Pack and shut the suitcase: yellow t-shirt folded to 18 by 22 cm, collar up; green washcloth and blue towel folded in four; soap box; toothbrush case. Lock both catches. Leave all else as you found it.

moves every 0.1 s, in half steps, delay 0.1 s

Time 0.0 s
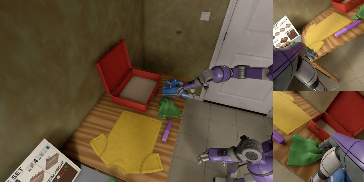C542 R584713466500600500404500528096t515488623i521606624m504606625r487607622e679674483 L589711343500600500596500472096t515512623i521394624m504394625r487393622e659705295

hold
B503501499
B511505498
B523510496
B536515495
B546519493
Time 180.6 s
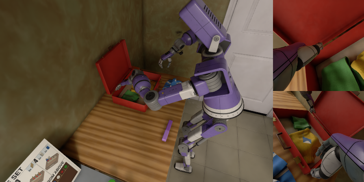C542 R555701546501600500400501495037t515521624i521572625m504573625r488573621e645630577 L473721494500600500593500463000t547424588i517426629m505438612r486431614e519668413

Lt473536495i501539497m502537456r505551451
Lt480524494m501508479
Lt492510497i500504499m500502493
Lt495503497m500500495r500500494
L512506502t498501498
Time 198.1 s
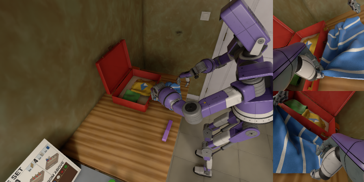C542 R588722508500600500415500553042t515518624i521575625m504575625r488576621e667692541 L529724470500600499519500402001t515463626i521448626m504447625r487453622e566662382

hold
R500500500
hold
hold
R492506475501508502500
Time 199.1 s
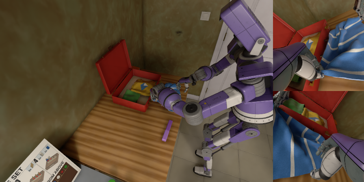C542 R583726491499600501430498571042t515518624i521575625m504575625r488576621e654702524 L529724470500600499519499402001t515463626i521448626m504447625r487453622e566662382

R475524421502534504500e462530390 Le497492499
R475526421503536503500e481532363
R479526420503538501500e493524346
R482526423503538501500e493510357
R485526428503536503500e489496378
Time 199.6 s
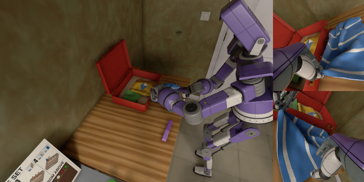C542 R578732473498600504454496589043t515518624i521575625m504575625r488576621e649708490 L529724470500600499519499402001t515463626i521448626m504447625r487453622e566661382

R487528440503532503500e486488406
R493530457503530501500
R496536476503526501500
R498544490501516502500e491496489
R500548496e491500510
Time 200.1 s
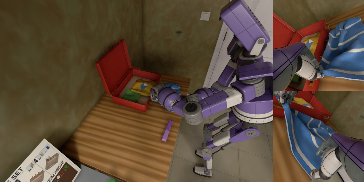C542 R576741463498600507477493597043t515518624i521575625m504575625r488576621e646706475 L529724470500600499519499402001t515463626i521448626m504447625r487453622e566661382

R501532502500502500500e495502513
R500512500
hold
hold
hold
hold
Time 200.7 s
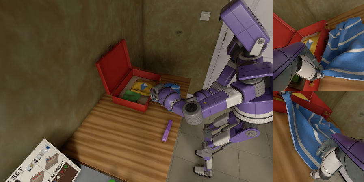C542 R576745463498600507478493597043t515518624i521575625m504575625r488576621e645706476 L529724470500600499519500402001t515463626i521448626m504447625r487453622e566661382

R500504500
R499508503e494500511
R499510503e492500517
R500510504e492500517
R501510502499498498500e493500514
R501508502e495498513
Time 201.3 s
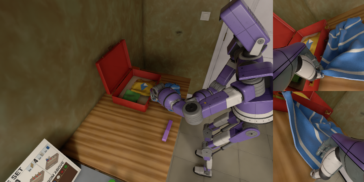C542 R576747463498600507478493597042t515518624i521575625m504575625r488576621e643706479 L529724470500600499519499402001t515463626i521448626m504447625r487453622e566661382

Re497500508
hold
hold
hold
hold
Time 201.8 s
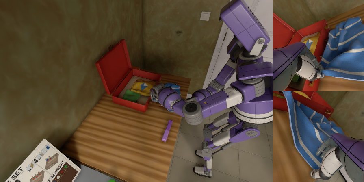C542 R576747463499600506477494597042t515518624i521575625m504575625r488576621e643706480 L529724470500600499519499402001t515463626i521448626m504447625r487453622e566661382

R500506504498500501500t500503500i500498500m500497500r500498500 L500500500
R500506504496500500500t500505500i500496500m500495500r500495500e496500515
R501506506m500495500e491498519
R499506507t500505500i500496500m500495500r500496500e489498515
R501506506t500505500i500496500m500495500r500496500e492498512
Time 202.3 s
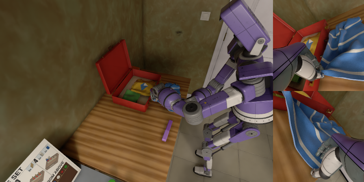C542 R575748464498600504477496597034t515521625i521570625m504570625r488570621e642706483 L529724470500600499519499402001t515463626i521448626m504447625r487453622e566661382

R501504506i500496500m500495500r500496500e492498512
R501506506t500506500i500496500m500495500r500496500e494498511
R501506506t500506500i500496500m500495500r500496500e495500509
R501504506i500496500m500495500r500496500
R501504506t500507499i500496500m500495500r500496500
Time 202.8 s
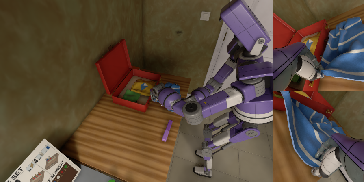C542 R575748465498600504477496597023t515526625i521565625m504563625r488564621e640705486 L529724470500600499519499402001t515463626i521448626m504447625r487453622e566661382

R499504507t500506499i500496500m500495500r500496500
Rt500505499i500497500m500496500r500496500
Rt500504500i500497500m500496500r500496500
R501504502i500497500m500496500r500496500
Rt500503500i500497500m500496500r500496500
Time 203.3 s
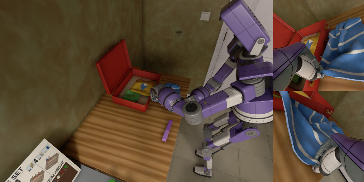C542 R575748466499600504477495597011t515533624i521559625m504558625r488558621e640705487 L529724470500600499519499402001t515463626i521448626m504447625r487453622e566661382

Rt500505500i500497500m500496500r500496500
R502504499499500498500i500497500m500496500r500495500
Rt500506500i500496500m500495500r500495500
Rt499507500m500501500r500495500
Rt499507499i500496500r500495500
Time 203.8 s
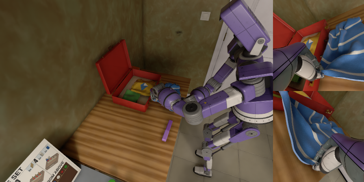C542 R575747467499600504477496597005t516535626i521555625m504555626r488551622e640705487 L529724470500600499519499402001t515463626i521448626m504447625r487453622e566661382

Rt499503499i500495500m500501500r500496500
Ri500494500
Rt500510497i500496498m500498499r500501500
Rt501520494i499493496m500496498
Rt502528490i499489494m500494497
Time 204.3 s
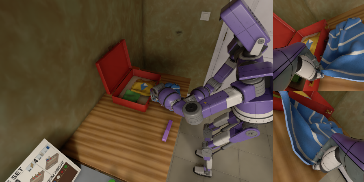C542 R575747466499600504477496597002t516538625i521554626m504556625r487549622e640705487 L529724470500600499519499402001t515463626i521448626m504447625r487453622e566661382

Rt502527489i499486494
hold
hold
R501486506500490500500e515506500 L500490500500498500500
R504466514502482499500e526510504 L500480500
R506450519503478501500e529510507 L500472500500498500500
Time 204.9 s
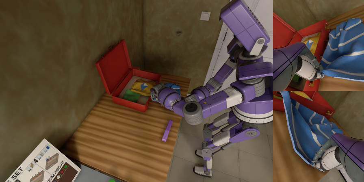C542 R575744468499600504471496596000t516540625i522555626m504555625r487550622e643706487 L529722470500600500520500402001t515463626i521448626m504447625r487453622e565660382

R504446520503476501500e525510513 L500472500500498500500
R502444521503474501500e520508517 L500470500500498500500
R502444521503474501500e515506520 L500470500500498500500
R504438524503472501500e514504522 L500464500500496500500
R502436525503470501500e510502524 L500462500502496499500
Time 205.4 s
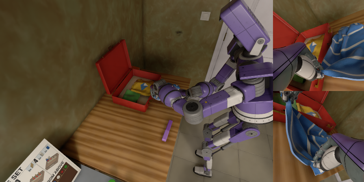C542 R576729473497600506450493586000t516541625i522555626m504555625r487550622e648708491 L529714470500600500522500402001t515463626i521448626m504447625r487453622e565657380

R502432530503470503500e505500533 L499456498505492502500
R499430533505470507500e498496542 L500456496510488502500
R498428540508468508500 L499452494512484503500
R493426544508468509500 L499446492513484505500
R491424550507468510500 L497442488514482507500
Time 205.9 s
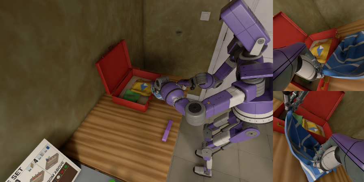C542 R575711482489599509429486569000t517541625i522556626m504555625r487550622e647707502 L529702469497600508532508406001t515463625i521448626m504446626r487453622e566653374

R488420553507466510500 L496438486516482506500
R483418553508464509500 L496434484516482506500
R480418550508466509500e477472564 L496434484516482506500
R478416544507466510500e474468561 L496432484516482506500
R477416538507464510500e473466555 L496430484516480506500
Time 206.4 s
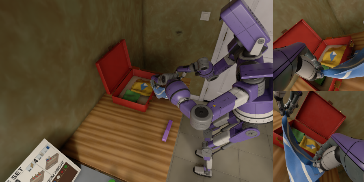C542 R570690495477597510413475543000t517541625i523556626m504554625r487550622e642701518 L528685466488597520546524414001t514463625i521448626m504446626r487453622e569649365

R476416530507466512500e471466545 L497430484514480507500
R474418522506472515500e467468536 L500430485512478508500
R472416516503474516500 L502428484513476510500
R474420515500476515500 L502428484512476512500
R476422515500478515500 L504428485512476512500
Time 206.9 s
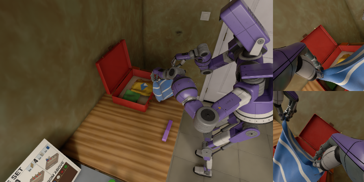C542 R563668501463593506409463518000t518541625i523556626m504554624r487550622e634692527 L527666462475593528559537429001t514462625i521448626m504446626r487453622e571646359

R477428512502480514500 L507434486511478511500e503480492
R477430512502482514500 L507436486508478509500
R477432512500484515500 L507436486508480509500
R479438511501484513500 L509442485508482508500
R478440509501484513500 L507440486508482509500
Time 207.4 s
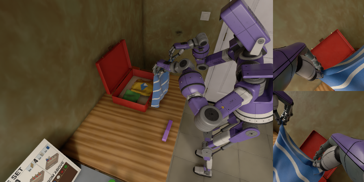C542 R557650504452588500412452503000t518542624i523556626m504554624r487550622e627684531 L529649458462587530567548444000t514462625i521448626m504446626r487453622e571641358

R480442509501484513500 L507444486508482508500
R480446509500486511500 L508446488508484508500
R482448510500486511500 L508448488506484508500
R483454507500488511500 L509452490505486507500
R489468505501492508500 L506470493503492503500
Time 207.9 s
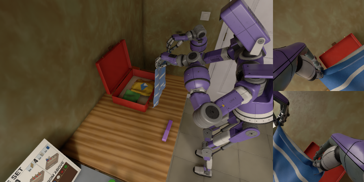C542 R552636506444583494418444491000t518542624i523556626m504554624r487550622e622677534 L530635455452583529571556458000t513462625i521448626m504446626r487453622e569638360

hold
hold
hold
L500500500501500502500
hold
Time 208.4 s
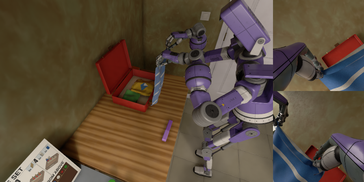C542 R551634506443582493419443490000t518542624i523556626m504554624r487550622e621676534 L530634455451582529571557459000t513462625i521448626m504446626r487453622e569637360

hold
hold
hold
hold
hold
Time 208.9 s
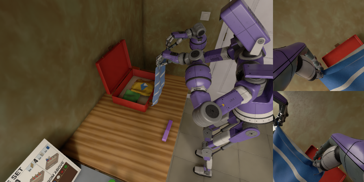C542 R551634506443582493419443490000t518542624i523556626m504554624r487550622e621676534 L530634455450582529571558459000t513462625i521448626m504446626r487453622e569637360

hold
B500501500
B500504500
B500507500
B500511500
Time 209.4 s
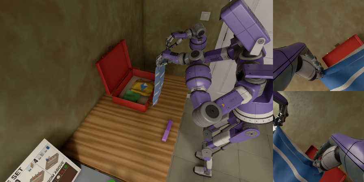C542 R551634505443582493419443490000t518542624i523556626m504554624r487550622e621676533 L530634454450582529571557459000t513462625i521448626m504446626r487453622e569637359

B500515500
B500519500
B500522500
B500525500
B500528500
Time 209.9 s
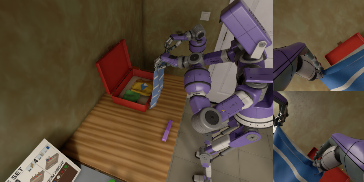C542 R547634495443582493419443490000t518542624i523556626m504554624r487550622e617676523 L526634444450582529571558459000t513462625i521448626m504446626r487453622e565637350

B500531500
B500533500
B500536501
B500537501
B500539500
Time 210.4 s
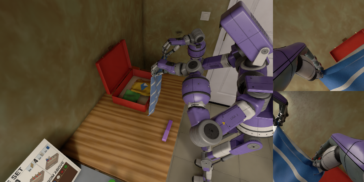C542 R541634479443582493419443490000t518542624i523556626m504554624r487550622e611676507 L520634428450582529571558459000t513462625i521448626m504446626r487453622e560637333

B500540500
B500540500
B500541500
B500542500
B500540500
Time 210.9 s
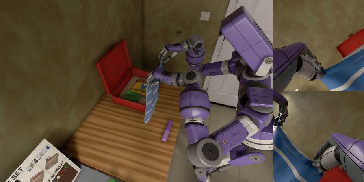C542 R534634459443582493419443490000t518542624i523556626m504554624r487550622e604676487 L513634408450582529571558459000t513462625i521448626m504446626r487453622e552637314

B500540501
B500539500
B500538500
B500537500
B500534501
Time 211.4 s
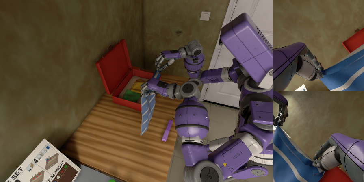C542 R526634440443582493419443490000t518542624i523556626m504554624r487550622e597676469 L506634389450582529571558459000t513462625i521448626m504446626r487453622e545637295

R501500502 B500531500
B500529500
B500526500
B500523500
B500520500
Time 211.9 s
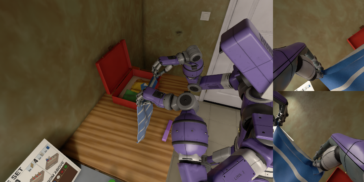C542 R521634427443582493419443490000t518542624i523556626m504554624r487550622e592676455 L501634375450582529571558459000t513462625i521448626m504446626r487453622e540637281

B500517500
B500513500
B500509500
B500505500
hold
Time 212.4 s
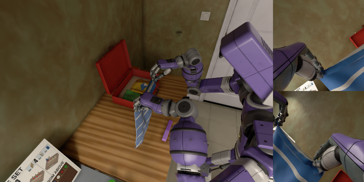C542 R519634421443582493419443490000t518542624i523556626m504554624r487550622e589676449 L499634370450582529571558459000t513462625i521448626m504446626r487453622e538637275

hold
hold
hold
hold
hold
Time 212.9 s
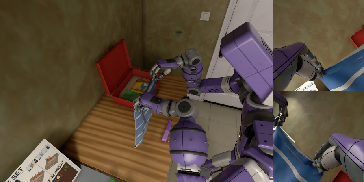C542 R519634421443582493419443490000t518542624i523556626m504554624r487550622e590676450 L499634370450582529571558459000t513462625i521448626m504446626r487453622e538637276

hold
hold
hold
hold
hold
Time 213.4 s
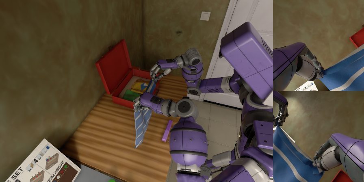C542 R519634421443582493419443490000t518542624i523556626m504554624r487550622e589676450 L499634370450582529571558459000t513462625i521448626m504446626r487453622e538637276

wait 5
R506516498501502497500 L504518498499500498500
R509534496500502494500 L507536495498500494500
R509542496501502491500 L507544495495500493500
R507540497501504493500 L505542496495500493500
R504540498501504493500 L504542498495500493500
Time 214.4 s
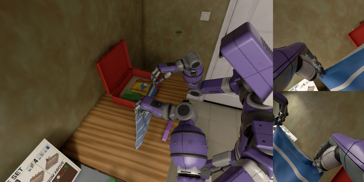C542 R521642420447584495416447491000t518542624i523556626m504554624r487550622e593680449 L500642369454584527573554458000t513462625i521448626m504446626r487453622e539640274

R500540500501504491500 L500542500494500492500
R493538503501502491500 L493538503497500493500
R483536507500502494500 L482538508498500494500
R467534514500500494500 L467536514498500494500
R453534518501500493500 L453534518496500495500
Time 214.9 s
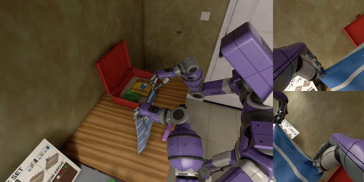C542 R518652422452588496412452493000t518542624i523556626m504554624r487549622e596684448 L497652370459588524576548456000t513462625i521448626m504446626r487453622e539644275

R442534522501500493500 L442534522496500495500e487508525
R438536524500500496500 L438536524496500495500e486508528
R441538525500500496500 L441536525498500494500e486510530
R446542525502500495500 L445540523498500494500
R448542522502500495500 L447542523498500494500
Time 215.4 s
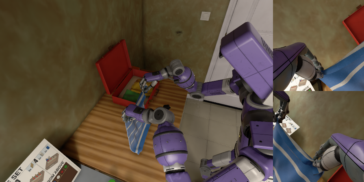C542 R503662428458591496410458492000t518542624i523556626m504554624r487549622e594683447 L482661376464591521578542454000t513462625i521448626m504446626r487453622e535647283

R448544522500500494500 L448546522496500495500
R447544523500500494500 L448546522496500495500
R447546523502500495500 L447548523498500496500
R447548523502500495500 L446548521498500496500
R448546522500500496500 L449546519496500495500
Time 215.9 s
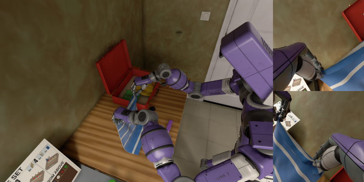C542 R490674433463593497407463492000t518542624i523556626m504554624r487549622e590681445 L469674382468593519580537453000t513462625i521448626m504446626r487453622e533651292

R449544519500500496500 L452544520496498495500
R453542518500502496500 L454542519498498496500e491504541
R456542519502502495500 L454542519498500496500
R459540517502500495500 L457538516498500496500
R461538516500500496500e479478496 L461538516498500496500
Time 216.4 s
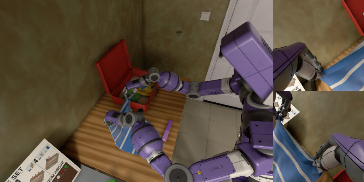C542 R478685438469595497405468492000t518542624i523556626m504554624r487549622e584676442 L457685387473595516582532452000t513462625i521448626m504446626r487453622e530653303

R461536516500500496500e479474502 L463536516498500496500
R465534515e478474499 L465534515497500497500
R467532514501500497500 L467534514497500497500
R469528513501500497500 L471530512
R471532512500500496500 L472532510498500496500
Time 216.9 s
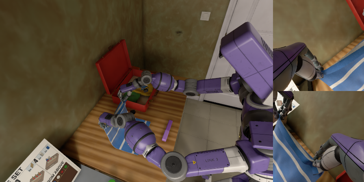C542 R469694442472596497404472492000t518542624i523556626m504554624r487549622e578669440 L449694390476596514583528451000t513462625i521448626m504446626r487453622e530654315

R472530510501500497500 L472530510
R474526511501500497500 L474526511499498498500
R483516507 L483518507
R494504502
L499498498498500501500
